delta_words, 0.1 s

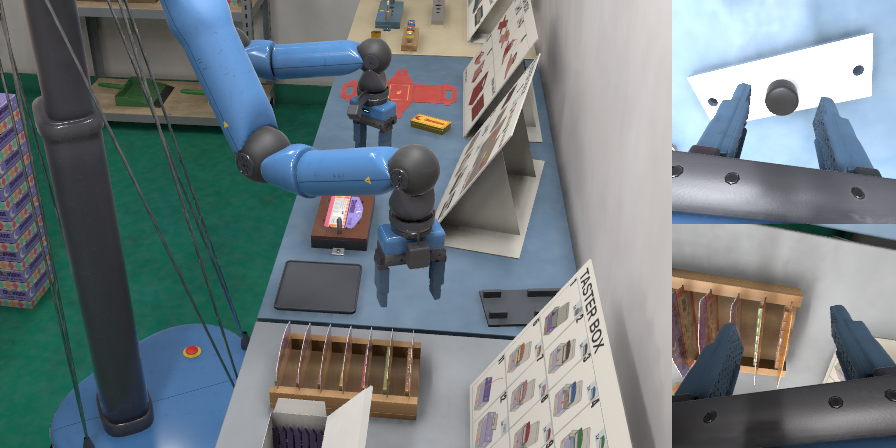R 107 829 1094, 0 100 0, 98 0 22, 77. L 72 891 1701, 0 100 0, -77 0 64, 55. Base. Camera 965, -1 54 84, 100 1 0

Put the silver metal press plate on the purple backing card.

R right 0 L right 2 down 4 away 2 close 10 B500500500
